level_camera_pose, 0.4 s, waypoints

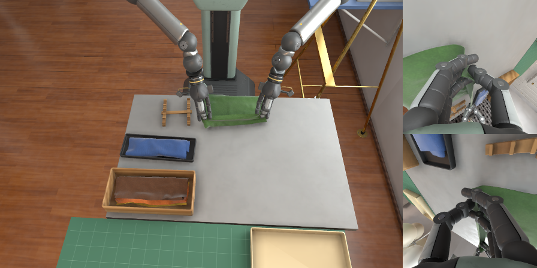R -23 1020 744, 17 83 -53, 5 53 85, 0, tips 0 0 143, 23 -5 144, 0 12 151, -23 -2 145. L 225 1033 761, -27 82 -51, -5 -54 -84, 0, tips 0 5 144, 23 5 144, 0 -8 150, -23 2 144. Base. Camera 1870, -3 84 54, 100 4 0
R494755436517583447505553585000t500500500i500500500m500500500r500500500 L556758440473582449495446416000t500500500i500500500m500500500r500500500 B500500500

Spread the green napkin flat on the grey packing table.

R494758441516580442505558581000t500506497m500483493r500499499 L556761444476579443496441420000t500492496i500501500m500515494
